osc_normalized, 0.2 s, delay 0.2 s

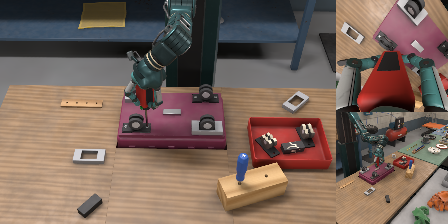R 587 -7 187, -3 -8 -100, -38 92 -7, 32, tips 0 -30 150, 25 15 150, -12 7 147. Base. Camera 1474 277 1096, -68 -17 -72, -23 97 -1

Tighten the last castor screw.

[0.000, 0.000, 0.000, 0.000, 0.000, 0.000, 0.56, 0.000, 0.000, 0.000, 0.000, 0.000, 0.000, 0.000, 0.000, 0.000, 0.000, 0.000, 0.000]
